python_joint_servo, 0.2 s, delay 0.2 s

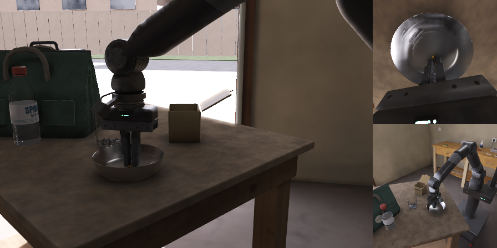R joints 11 35 2 87 -1 58 -98, 678 -102 17, 0 0 -100, 100 -1 0, 8. Camera 409 609 298, 20 -95 -26, -98 -20 0
arm.servo_j([0.184, 0.619, 0.032, 1.513, -0.019, 1.010, -1.711])
arm.gripper.move(0.008)

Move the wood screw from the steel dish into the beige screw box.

arm.servo_j([0.185, 0.610, 0.033, 1.506, -0.019, 1.026, -1.711])
arm.gripper.move(0.000)
